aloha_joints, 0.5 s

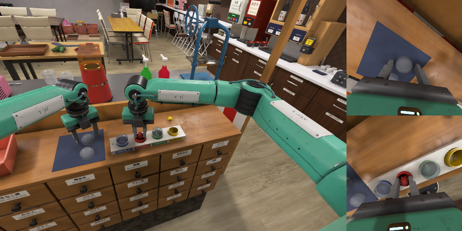R joints 89 16 -91 80 -92 89 -95, 652 -22 48, 1 -1 -100, -36 -93 1, 25. L joints 94 24 -104 67 -82 80 -122, 735 169 25, 0 -1 -100, 28 -96 1, 61. Torso joints 647. Camera 183 110 525, 68 -40 -61, -45 -89 9
[1.644, 0.424, -1.814, 1.168, -1.424, 1.394, -2.129, 0.55, 1.555, 0.283, -1.586, 1.390, -1.602, 1.550, -1.662, 0.23, 0.647]

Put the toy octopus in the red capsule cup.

[1.631, 0.422, -1.817, 1.165, -1.431, 1.382, -2.129, 0.55, 1.552, 0.285, -1.587, 1.394, -1.604, 1.547, -1.660, 0.20, 0.647]
